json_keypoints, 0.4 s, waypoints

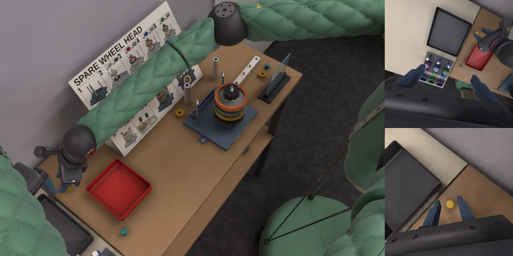R 855 452 909, 35 35 -87, 71 -70 0, 39. L 708 594 1185, 0 0 -100, 0 -100 0, 110. Camera 298 659 1903, 26 -47 -84, -88 -47 -1
{"right": {"points": [813.2, 410.1, 1013.2, 834.1, 473.2, 909.0, 876.4, 431.4, 909.1]}, "left": {"points": [708.6, 594.0, 1305.5, 708.5, 528.9, 1185.6, 708.5, 658.9, 1185.4]}}

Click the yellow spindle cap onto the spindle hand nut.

{"right": {"points": [812.1, 410.5, 1010.2, 836.1, 471.0, 906.2, 872.8, 434.7, 906.4]}, "left": {"points": [708.5, 594.3, 1305.4, 708.3, 529.1, 1185.4, 708.4, 659.1, 1185.3]}}
